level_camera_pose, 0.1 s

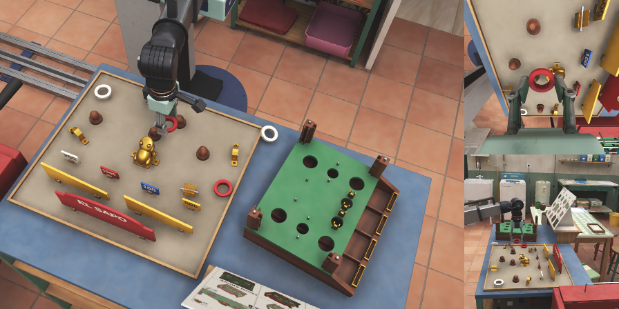R -127 995 675, -1 100 0, -34 0 -94, 48. Base. Camera 1147, 3 86 50, 100 -4 0
R468749419499600500466500406048 B500500500

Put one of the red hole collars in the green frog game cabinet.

R484743407500600500468500405037
